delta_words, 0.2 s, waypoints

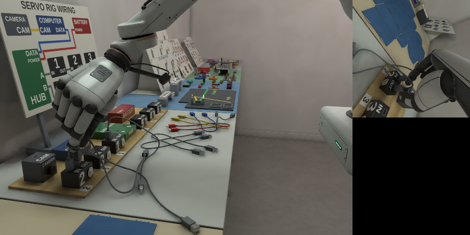R -226 246 655, -47 88 8, -22 -3 -97, 3, tips 30 46 177, 30 88 178, 8 53 98, -14 52 85, -30 52 80. Base. Camera 344, 0 28 96, 100 -1 0

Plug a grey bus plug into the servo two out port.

R away 3 open 1t500500500i500501500m500499501r500499501l502499501 B500500500
